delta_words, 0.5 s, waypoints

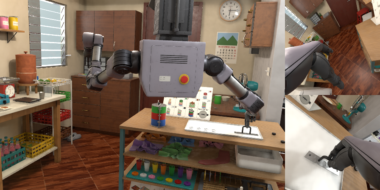R 770 512 1768, 0 100 0, 29 0 96, 6, tips 15 34 124, 21 55 126, 5 56 125, -11 40 66, -27 38 59. L -345 143 1787, 0 100 0, 9 0 -100, 96, tips 15 12 123, 26 -105 124, 5 -106 125, -16 -106 122, -40 -102 103. Base. Camera 1357, 1 18 98, 100 -4 0

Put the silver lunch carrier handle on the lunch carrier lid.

R left 22 up 39 away 5 tipaway 0 close 6t504534484i499484492m500484492r500500495l500500496 B500500500
